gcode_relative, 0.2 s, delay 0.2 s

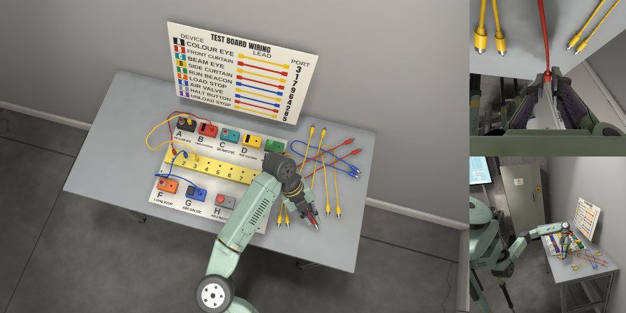R 652 167 941, -18 -61 -77, 73 -61 31, 13. Base. Camera 385 297 2020, 31 15 -94, 41 -91 -1

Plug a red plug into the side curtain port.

G91 G1 X25.9 Y39.3 Z26.3 A3.5 B-3.1 C-0.1 S8.1
